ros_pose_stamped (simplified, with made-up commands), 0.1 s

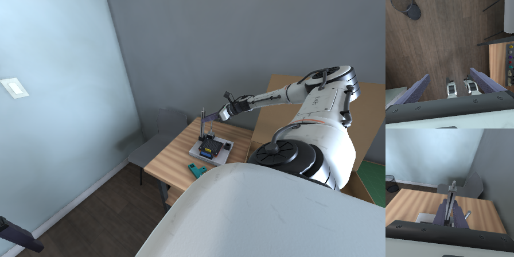R 385 -696 196, 82 1 -57, 2 -100 0, 19. L 478 96 192, 0 0 -100, 0 -100 0, 128. Base. Head -60 34. Camera 113 -75 591, 41 -72 -56, -87 -50 0
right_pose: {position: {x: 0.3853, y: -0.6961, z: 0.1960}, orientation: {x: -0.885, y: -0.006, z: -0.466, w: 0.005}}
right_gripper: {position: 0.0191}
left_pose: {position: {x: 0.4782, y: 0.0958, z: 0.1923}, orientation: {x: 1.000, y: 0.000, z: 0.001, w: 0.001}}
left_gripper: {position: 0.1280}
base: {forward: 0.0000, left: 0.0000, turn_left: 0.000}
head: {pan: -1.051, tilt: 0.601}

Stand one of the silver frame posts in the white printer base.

right_pose: {position: {x: 0.3862, y: -0.6956, z: 0.1821}, orientation: {x: -0.887, y: -0.007, z: -0.461, w: 0.006}}
right_gripper: {position: 0.0088}
left_pose: {position: {x: 0.4791, y: 0.0947, z: 0.1921}, orientation: {x: 1.000, y: 0.000, z: 0.000, w: 0.000}}
base: {forward: -0.0001, left: 0.0000, turn_left: 0.000}
head: {pan: -1.049, tilt: 0.601}
